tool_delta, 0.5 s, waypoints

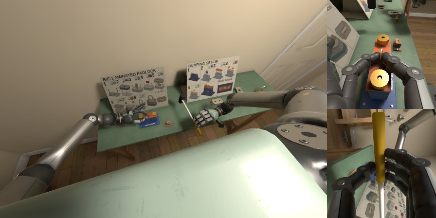R 201 615 272, -89 7 -45, -5 -100 -6, 12, tips 0 -17 145, 23 13 147, 0 12 146, -23 11 145. L -120 647 343, 91 31 28, 29 4 -96, 0, tips 0 7 145, 23 -82 143, 0 -8 147, -23 -91 139. Base. Head -16 58. Camera 1600, 0 85 52, 100 0 0

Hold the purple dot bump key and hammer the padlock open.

R401470458499496513488t500521491i500486495m500489496r500492497 L500500500500500500500t500495498i500500500m500508496r500499499 B500500500 E501500
